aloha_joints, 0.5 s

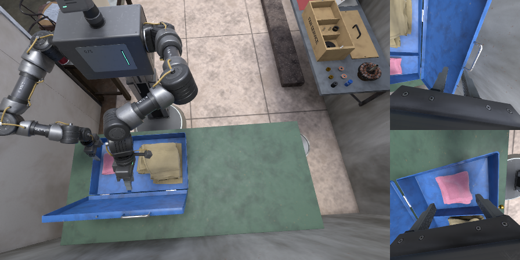R joints 81 30 -117 114 -61 -31 80, 448 -216 191, 20 0 -98, -98 1 -20, 94. L joints 114 15 -107 89 -64 -9 75, 681 94 530, 58 -10 -81, 81 4 58, 33. Torso joints 940. Base. Camera 765 371 1333, -34 0 -94, 7 100 -3
[1.998, 0.263, -1.870, 1.550, -1.123, -0.152, 1.306, 0.30, 1.411, 0.531, -2.043, 1.988, -1.072, -0.540, 1.404, 0.86, 0.940, 0.000, 0.000, 0.000]

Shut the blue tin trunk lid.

[1.980, 0.203, -1.897, 1.375, -1.110, -0.102, 1.190, 0.27, 1.410, 0.534, -2.042, 1.983, -1.067, -0.537, 1.396, 0.86, 0.940, 0.000, 0.000, 0.000]
